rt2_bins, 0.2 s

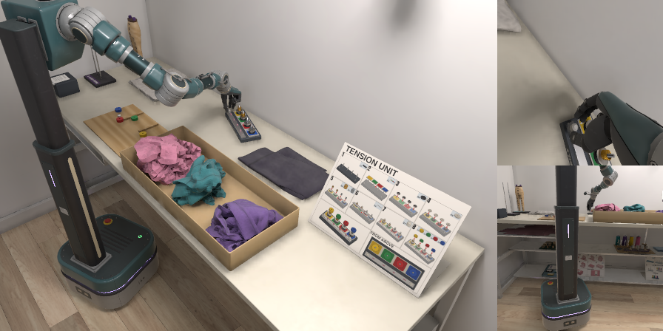R 570 -397 855, 0 0 -100, 100 1 0, 24, tips 15 27 125, 23 67 126, 6 67 125, -10 40 66, -22 39 60. Base. Camera -909 -1329 1827, 70 39 -60, 49 -87 0

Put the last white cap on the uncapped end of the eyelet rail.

0 127 130 141 128 128 128 180 128 127 128 128 129 128 128 129 128 128 128 128 128 128 128 128 128 128
